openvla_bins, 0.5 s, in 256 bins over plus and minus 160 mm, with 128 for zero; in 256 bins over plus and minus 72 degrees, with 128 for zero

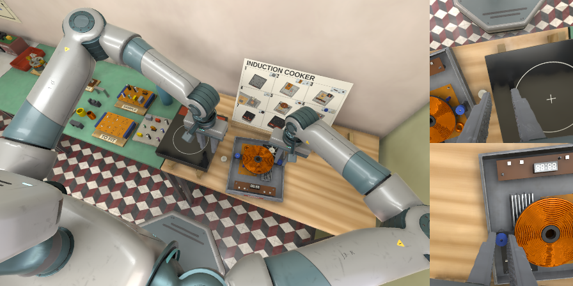R 251 67 829, 4 48 87, -91 -35 23, 19. L -23 14 791, 3 48 88, -92 -33 21, 33. Base. Camera 828, -3 -48 -87

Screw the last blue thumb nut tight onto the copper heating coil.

128 128 128 131 175 213 20 128 128 128 128 128 128 66 128 128 128
